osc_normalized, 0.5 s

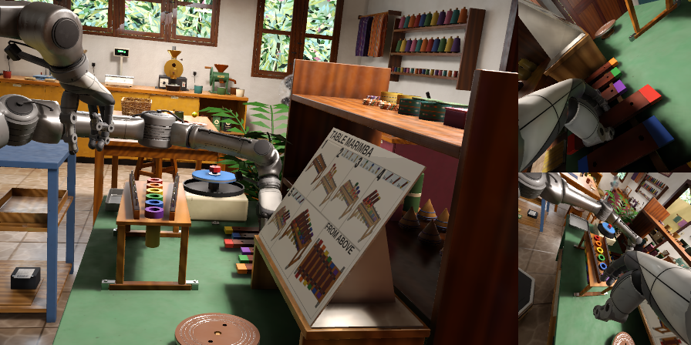R 504 58 336, -1 -1 -100, -8 100 -1, 50, tips 13 18 134, 25 84 135, 7 84 135, -11 44 71. L 653 600 28, 0 0 -100, -61 79 0, 31, tips 15 -28 134, 26 -75 135, 7 -75 135, -10 -44 66. Base. Camera 1225 -682 521, -42 88 -21, 89 44 9

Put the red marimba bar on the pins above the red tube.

[0.000, 0.000, 0.000, 0.000, 0.000, 0.000, 0.04, 0.000, 0.000, 0.000, 0.000, 0.000, 0.000, 0.000, 0.000, 0.000, 0.000, 0.000, 0.000, -0.026, -0.017, 0.223, 0.000, 0.000, 0.000, 0.69, 0.000, 0.000, 0.000, 0.000, 0.000, 0.000, 0.001, 0.006, 0.000, 0.000, -0.007, -0.028, 0.000, 0.000, 0.000]
